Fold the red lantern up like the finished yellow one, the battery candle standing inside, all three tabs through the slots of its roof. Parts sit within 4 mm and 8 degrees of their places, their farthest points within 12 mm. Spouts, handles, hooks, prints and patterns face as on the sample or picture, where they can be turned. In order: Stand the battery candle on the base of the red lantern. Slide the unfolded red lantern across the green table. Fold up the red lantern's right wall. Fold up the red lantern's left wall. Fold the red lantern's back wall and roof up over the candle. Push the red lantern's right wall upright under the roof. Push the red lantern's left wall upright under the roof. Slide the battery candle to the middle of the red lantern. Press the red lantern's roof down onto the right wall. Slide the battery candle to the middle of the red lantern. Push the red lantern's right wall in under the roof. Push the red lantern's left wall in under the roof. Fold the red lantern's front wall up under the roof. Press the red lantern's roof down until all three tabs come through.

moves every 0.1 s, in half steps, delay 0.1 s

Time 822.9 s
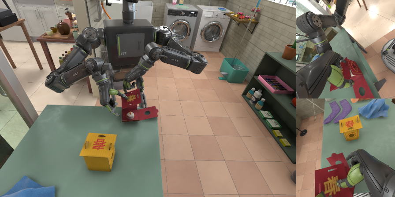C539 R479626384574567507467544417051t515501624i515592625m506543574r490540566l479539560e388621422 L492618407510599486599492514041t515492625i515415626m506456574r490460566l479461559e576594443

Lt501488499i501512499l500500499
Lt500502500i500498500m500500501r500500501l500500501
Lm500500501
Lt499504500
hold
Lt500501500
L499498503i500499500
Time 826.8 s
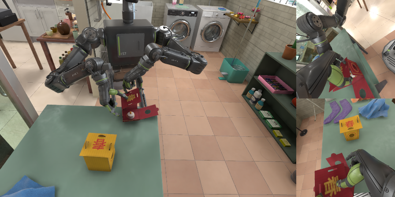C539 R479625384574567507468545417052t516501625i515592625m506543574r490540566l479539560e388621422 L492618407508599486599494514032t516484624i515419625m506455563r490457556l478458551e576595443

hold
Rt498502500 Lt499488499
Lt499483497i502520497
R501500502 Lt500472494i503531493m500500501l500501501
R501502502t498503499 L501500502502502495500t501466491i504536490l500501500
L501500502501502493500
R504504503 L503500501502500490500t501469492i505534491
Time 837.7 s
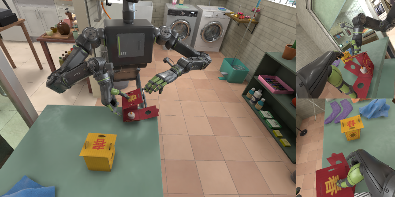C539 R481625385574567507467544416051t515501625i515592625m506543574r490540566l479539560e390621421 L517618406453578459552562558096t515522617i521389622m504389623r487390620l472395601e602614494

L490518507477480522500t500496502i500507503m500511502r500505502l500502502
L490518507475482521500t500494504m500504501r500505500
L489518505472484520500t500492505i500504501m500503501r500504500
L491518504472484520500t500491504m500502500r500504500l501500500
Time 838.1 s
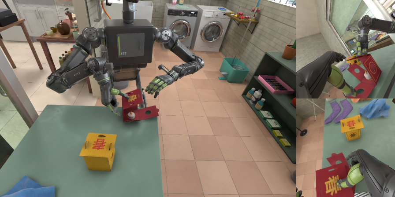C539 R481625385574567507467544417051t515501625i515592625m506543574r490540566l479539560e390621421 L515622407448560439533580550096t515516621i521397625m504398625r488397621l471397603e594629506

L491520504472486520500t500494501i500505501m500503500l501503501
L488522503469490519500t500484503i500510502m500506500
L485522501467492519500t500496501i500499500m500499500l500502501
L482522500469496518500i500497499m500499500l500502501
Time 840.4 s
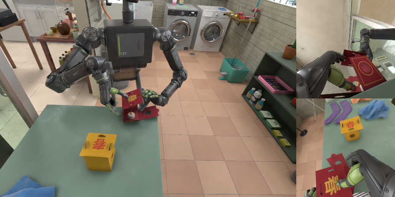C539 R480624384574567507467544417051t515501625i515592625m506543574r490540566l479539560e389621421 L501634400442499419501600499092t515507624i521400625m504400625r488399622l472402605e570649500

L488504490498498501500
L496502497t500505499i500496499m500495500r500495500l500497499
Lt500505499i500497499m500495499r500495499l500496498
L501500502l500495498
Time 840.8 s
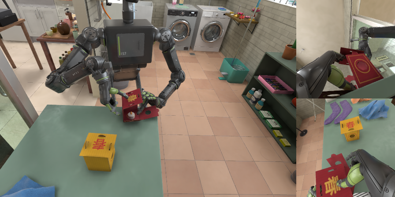C539 R480624384574567507467544417051t515501625i515592625m506543574r490540566l479539560e389621421 L499635399442498418500600498096t515511623i521397625m504395625r488394621l472398603e568650499

hold
Lt500504499i500497499
Lt500505498i500496498
hold
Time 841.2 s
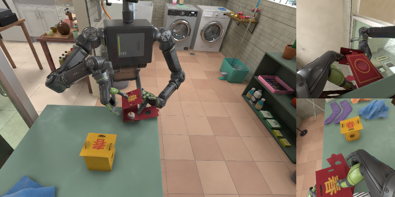C539 R480624384574567507467544417051t515501625i515592625m506543574r490540566l479539560e389621421 L499635399442498418500600498096t515510624i521395625m504392624r487392621l472395602e568650499

Lt500506497
Lt500507498i501495498
Lt500508497i501494497
hold
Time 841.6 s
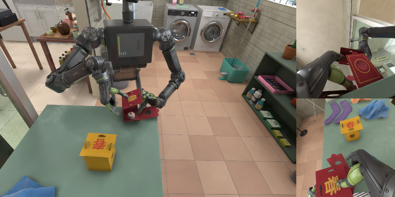C539 R480624385574567507467544417051t515501625i515592625m506543574r490540566l479539560e389621421 L499635399442498418500600498096t515510624i521396625m504392624r487392621l472395601e568650499

Li501493497
Lt500509496i501492496
hold
Lt500510495i501491495
Lt499511494i500491495
Lt500510495i500490494
Lt499509496i500489494
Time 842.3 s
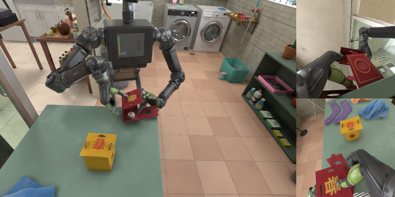C539 R480624384574567507467544417051t515501625i515592625m506543574r490540566l479539560e389621421 L499635399442498418500600497096t515509623i521396625m504392624r487392621l472395601e567650498

Li501488493
Lt500509496i501489495
Lt499512494i501488494m500497499r500497499l500497498
Li501488495
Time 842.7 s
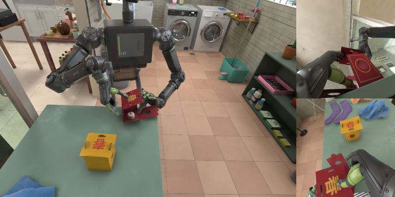C539 R480624384574567507467544417051t515501625i515592625m506543574r490540566l479539560e389621421 L499635399442498418500600498096t516508624i521391621m504392624r487392621l472394601e568650499

Lt499513493m500498499
hold
hold
Li501490497
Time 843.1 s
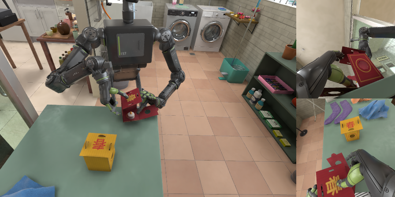C539 R480624384574567507467544417051t515501625i515592625m506543574r490540566l479539560e389621421 L499635399442498418500600498096t517508623i521388620m504390623r487389620l472392600e568650499

Lt498510496i501493497m500498499r500497498l500498498
Lt499500500i500504501m500502499
Lt499486503i500511503m500506500
Lt500487502i500511503
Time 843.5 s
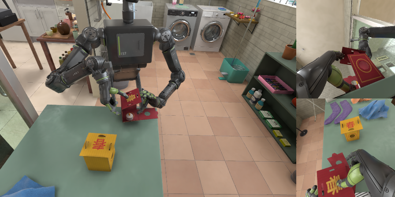C539 R480624385574567507467544417051t515501625i515592625m506543574r490540566l479539560e389621421 L499635399442499418500600498096t516506623i521392622m504392623r487386618l472390598e568650499

Lt500489502i500510503
R499498503 Lt500520496i500490497m500493499
Lt499522495
hold
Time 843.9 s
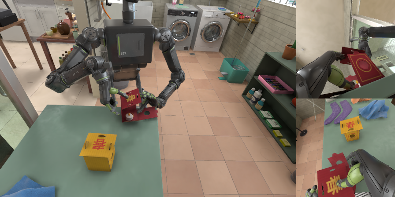C539 R479624385574567507467544417051t515501625i515592625m506543574r490540566l479539560e389621421 L499635399442498418500600498096t515510623i521392622m504389622r487386618l472390598e568650499

Lt500511496
Lt500512495i500494497m500498499
Lt500517492i500490495m500495497r500498499l500498499
L501504502t500518491i500488494m500494496
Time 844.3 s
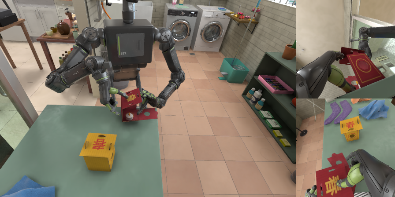C539 R479624385574567507467544417051t515501625i515592625m506543574r490540566l479539560e389621421 L499635399442498418500600497096t515512622i521393622m504389622r487386618l472389597e568650498

L502506504t500522489i500484492m500490495r500496497l500496497
L501506502t499524487i501483491m500490495
L501506502t500526486i501483491m500490496
Lt498524487i501489494m501495498l500499499
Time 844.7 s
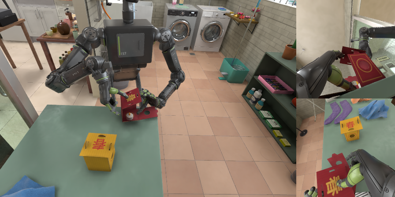C539 R479624385574567507467544417051t515501625i515592625m506543574r490540566l479539560e389621421 L499635399442497418499600497096t517510623i521389619m503383618r487382615l472386595e567650498

Lt498508496i500499500m501502501
Lt498488501i500506503m500508503
Lt498492500i500504502m500507503
Lt499502498i500500501m500502501
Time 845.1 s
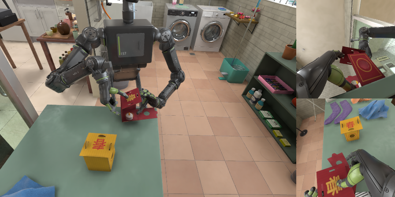C539 R479624385574567507467544417051t515501625i515592625m506543574r490540566l479539560e389621421 L499636399442498418500600498096t516503624i521392621m504387619r487382615l472385594e567650499

L501496502t500524491i500490496m500495499
L501494502t499529489
L503496501t497528487
Lt497524486i501495497
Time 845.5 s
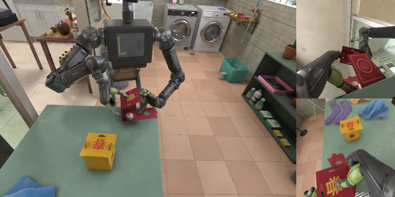C539 R479624385574567507467544417051t515501625i515592625m506543574r490540566l479539560e389621421 L499634399442497418500600497096t516515621i521386619m504382619r487382615l472385594e567650498

Lt497524485i501495498
Lt498524484i501494497
Lt496526483i501492497
Lt497528480i501491496
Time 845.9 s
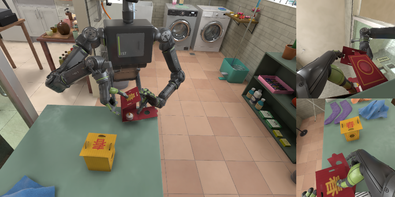C539 R479624385574567507467544416051t515501625i515592625m506543574r490540566l479539560e389621421 L499633399442496419499600496096t515516621i521388620m504382618r487382615l472385594e567650498

Lt497529479i501490496
Lt500528479i501489495
Lt498528479i501487494
L500500500500500500500t496527479i501486493
Lt495528479i501485492
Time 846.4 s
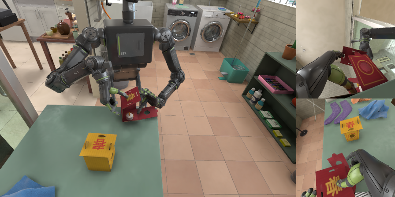C539 R479624385574567507467544416051t515501625i515592625m506543574r490540566l479539560e389621421 L499633399442495419498600495096t514518620i521390621m504382618r487382615l472385594e567650498

Lt495526479i501483491
Lt497526480i502480490
L503504501t502525480i502478488
Lt498525480i502477487
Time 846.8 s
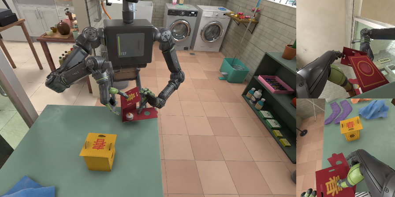C539 R479624385574567507467544416051t515501625i515592625m506543574r490540566l479539560e389621421 L499633399442494419497600495096t512519619i521391621m504382618r487382615l472385594e567650498

Lt496525480i502476486
Lt497525480i502475485
R498498501 L500504500i502473484
R492498502 L499502498t498525480i503472483
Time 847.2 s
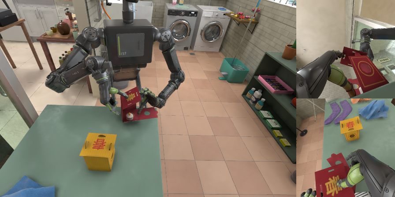C539 R479624385574567507467544416051t515501625i515592625m506543574r490540566l479539560e389621421 L499633399442495419497600496096t512519618i520390619m504382618r487382615l472385594e567650498

R487500502 L499500498503500496500t498528480i503470480m500497498r500497498l500497498
R489500501 L498498496t502529476i503466476m500496496r500495497l500496496
R496498502 L498496496t498528478i503467478m500498499r500498498l500498498
L496494497502500499500t497531474i503464472m500496496r500496497l499496496
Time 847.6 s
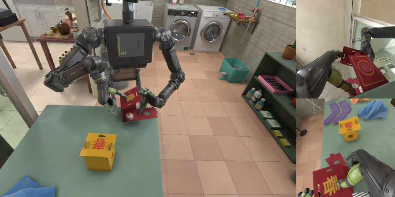C539 R477624385574567507467544417051t515501625i515592625m506543574r490540566l479539560e387620423 L499633398442497419499600497096t514518619i521389618m504379616r487378612l472382591e567650498

L496492497502500499500i502463472m500497498
Lt500531474r500497498
Lt501522480i499505504
Lt504520482i498518517
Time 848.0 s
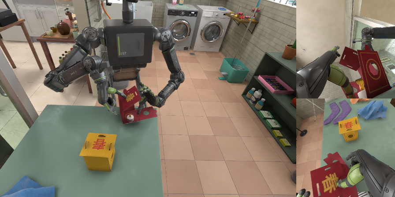C539 R477624385574567507468544417052t515501625i515592625m506543574r490540566l479539560e387620422 L498630397442495419498600496096t510530612i523355594m504376614r487376610l471379588e567650497

L504516503t500519482i498520518
Lt499519481i499513510
Lt498519481
Lt500519481
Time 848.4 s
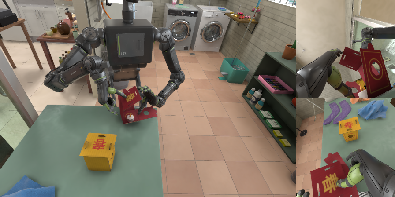C539 R477624385574567507468544417051t515501625i515592625m506543574r490540566l479539560e387620422 L498630397442495419498600496096t510530611i521375612m504376614r487375610l471379588e567650497

R502500499 L504514503t501519481
R499502498 L504512503t502519481
L504512503t503519482
R497502499 L504510503t504518482
L502508504t504518483
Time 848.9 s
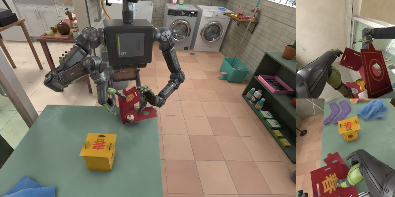C539 R477624385574567507468544416052t515501625i515592625m506543574r490540566l479539560e386621423 L498629397442495419498600496096t511532609i521376612m504376614r487375610l471379588e567650497

R498502501 L502506504t504517483
L502494504t505517484
R500500500 L502478504t505517484i500496497m500495496r500495495l499496496
L503478501508504498500t504516482i500495495m500494495r500494494l499496495
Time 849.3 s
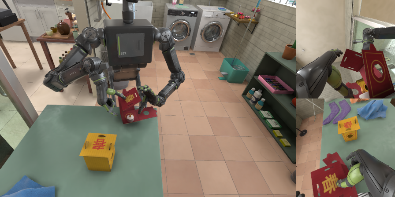C539 R476625384574567507468544417052t515501625i515592625m506543574r490540566l479539560e386621423 L498628397442497419499600497096t515538605i521376612m504376614r487375610l471379588e568650497

L503484496513508498500t499506495m500495495
L502492490519514497500t498501500
L503496483523518497500t499499501i500499499m500499499
L502498477528518498500t499499501
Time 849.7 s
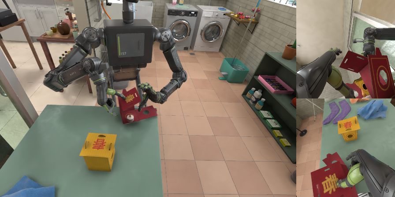C539 R476625384574567507467544417052t515501625i515592625m506543574r490540566l479539560e386621423 L498625396436507424501600509096t516537605i521371607m504370608r487370604l470377586e574646494

L501496475530516497500
L501496475532514498500
L502498472532512498500
L501500470532510498500
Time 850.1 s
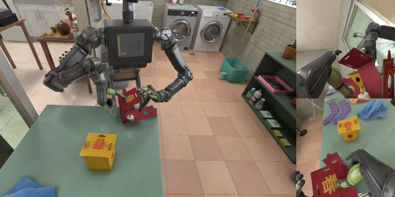C539 R476625384574567507467544417052t515501625i515592625m506543574r490540566l479539560e386621423 L498626390428525435505595532096t515537606i521371607m504370608r487370604l470376585e580639487

Rt500500499 L502500468535506498500
L501502466535502498500
L501504466533500499500
L501504466533496499500
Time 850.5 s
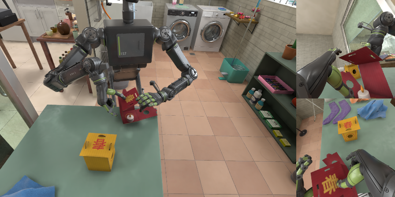C539 R476625384574567507467544417052t515501624i515592625m506543574r490540566l479539560e386621423 L498627382426542447507583555096t515537606i521371607m504370608r487370604l470376585e582634479

L501504466533494499500
L502506468531490500500
L504508467530486503500
L505510469529484504500
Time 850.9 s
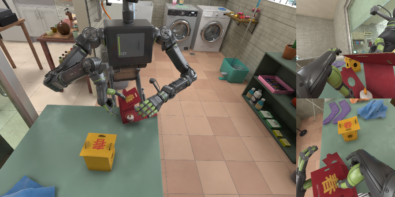C539 R476625384574567507467544417052t515501624i515592625m506543574r490540566l479539560e386621424 L499629375428553455503567574096t515537606i521371607m504370608r487370604l470376585e576637475

L506510472529482504500
L506512477527478505500
L507512479523476506500
L506512481521474506500
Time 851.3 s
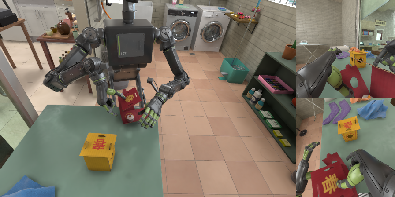C539 R476625384574567507467544417052t515501624i515592625m506543574r490540566l479539560e386621424 L500632369432560457488549586096t515537606i521371607m504370608r487370604l470376585e564644473

L505512484519472506500e441524498
L504512489518470509500e449520501
L501512493513470509500e456516501
Rt500500501 L501514497512468510500e458516505
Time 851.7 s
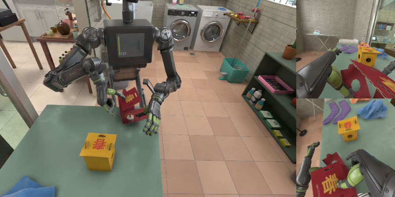C539 R476625384574567507467544417052t515501624i515592625m506543574r490540566l479539560e386621424 L501636365438562452467535588096t515537606i521371607m504370608r487370604l470376585e552648473

L498512501510468511500e457514508
L498510505505472511500e466512508
L498508505504480507500e480506505
L498506505502488504500e492502502
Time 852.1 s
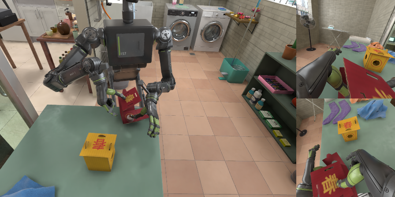C539 R476625384574567507467545417052t515501625i515592625m506543574r490540566l479539560e386621423 L501639365445560442445526580096t515537606i521371607m504370608r487370604l470376585e545651475

hold
hold
L501498502500500500500
hold
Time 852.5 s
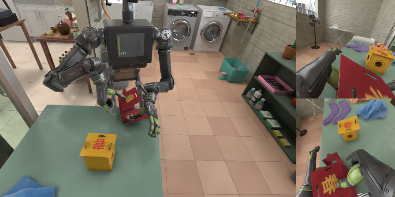C539 R476625384574567507468545417052t515501625i515592625m506543574r490540566l479539560e386621423 L501639365446560441442525578096t515537606i521371607m504370608r487370604l470376585e545651475

L499500503
R499500503 L499502503e510498497
R498502501 L497504504e516496497
R498502501 L497504504e514494497
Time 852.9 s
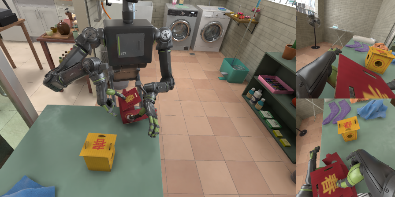C539 R476626384574567507468545417052t515501625i515592625m506543574r490540566l479539560e386621424 L500640365447560441442525578096t515537606i521371607m504370608r487370604l470376585e546650475

L497504504e514494497
L499504503e513496496
L500502504e513496496
Rt499501499 Le516494497
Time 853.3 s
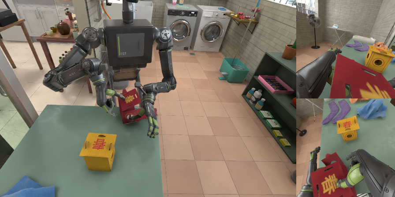C539 R475626384574567507467545417052t515501625i515592625m506543574r490540566l479539560e385621424 L500641365446560441442525578096t515537606i521371607m504370608r487370604l470376585e549649474

L500498509
L498500514
L497500517
L498498514
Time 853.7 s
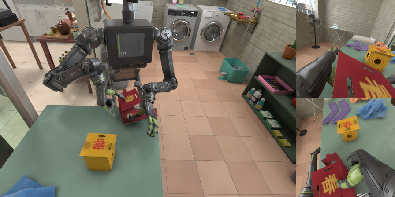C539 R476626384574567507468545417051t515501624i515592625m506543574r490540566l479539560e385621424 L499641368446560441442525578096t516536606i521371607m504370608r487370604l470376585e550650475

L500498509t499500500
L500498504
Rt499501501
hold
